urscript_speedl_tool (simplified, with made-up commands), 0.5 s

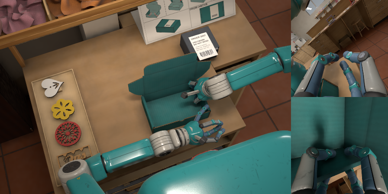R 174 1132 595, -16 90 41, 49 -29 82, 18, tips 0 -19 119, 23 0 122, 0 12 120, -12 0 120. L 224 1082 432, 93 15 34, 36 -13 -92, 91, tips 0 20 123, 10 0 123, 0 -84 117, -10 0 123. Base. Camera 1168, -2 89 45, 100 2 0

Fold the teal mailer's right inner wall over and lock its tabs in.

right: speedl(in_tool([-0.009, -0.004, -0.004, 0.00, 0.00, 0.00]), a=5)
right: rq_move(165)
right: set_thumb([0.000, -0.020, 0.007])
right: set_index([0.013, 0.000, 0.003])
right: set_middle([0.000, 0.031, 0.006])
right: set_ring([-0.033, 0.000, 0.006])
left: speedl(in_tool([-0.008, 0.001, 0.005, 0.00, 0.00, 0.00]), a=5)
left: rq_move(72)
left: set_thumb([0.000, 0.000, 0.000])
left: set_index([0.000, 0.000, 0.000])
left: set_middle([0.000, 0.000, 0.000])
left: set_ring([0.000, 0.000, 0.000])
set_base([0.000, 0.000, 0.000])
